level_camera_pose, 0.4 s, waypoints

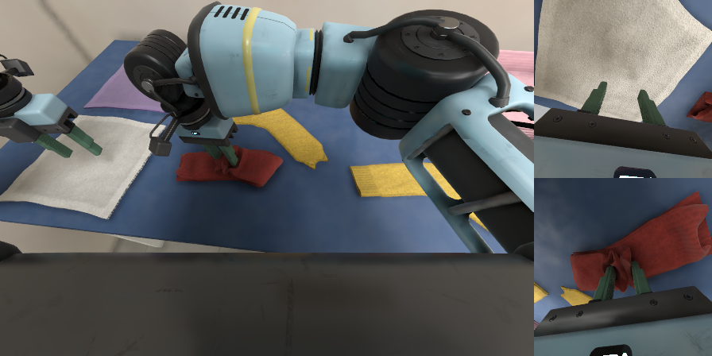R -97 346 244, 24 97 -6, -92 25 29, 29. L -413 314 244, 0 100 0, 100 0 9, 55. Base. Head 0 61. Camera 376, 0 87 48, 100 0 0
R476587311524597494408525529029 L397578311500600500600500509055 B500500500 E500500

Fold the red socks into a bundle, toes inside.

R475585311524597494408525529033 L397578311501600500600499509055
